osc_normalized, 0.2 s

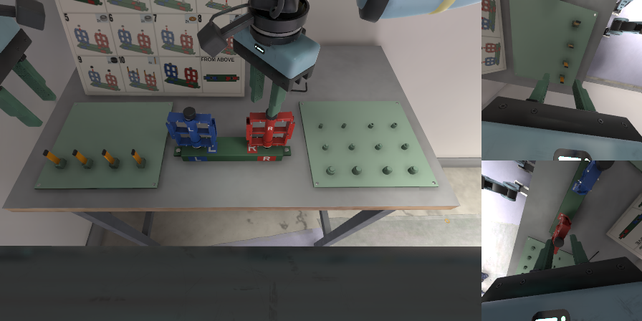R 470 -42 154, 0 0 -100, 76 65 0, 32. L 448 323 166, 0 1 -100, -100 0 0, 45. Base. Head 0 60. Camera 189 0 442, 50 0 -87, 0 -100 0

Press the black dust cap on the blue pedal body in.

[0.016, 0.200, 0.043, 0.000, 0.000, 0.000, 0.42, 0.000, 0.000, 0.000, 0.000, 0.000, 0.000, 0.18, 0.000, 0.000, 0.000, 0.000, 0.000]
